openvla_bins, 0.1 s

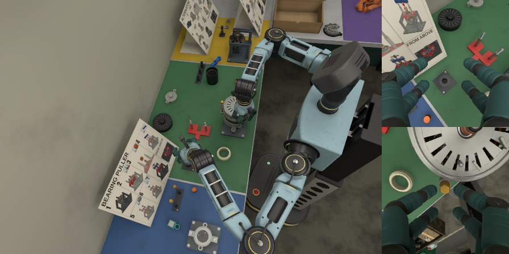R 253 -42 1149, 16 52 84, 85 -51 15, 21, tips 19 -19 131, 19 19 131, -19 19 131, -19 -19 131. L -28 94 1051, -30 -11 95, 81 -56 19, 47, tips 19 32 131, 19 -32 131, -19 -32 131, -19 32 131. Base. Camera 1198, -12 -46 -88

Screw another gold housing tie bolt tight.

130 126 129 123 108 89 42 128 130 128 128 126 128 128 126 128 128 130 128 128 128 128 128 128 128 108 128 128 128 128 128 128 128 128 128 128 128 128 128 128 128
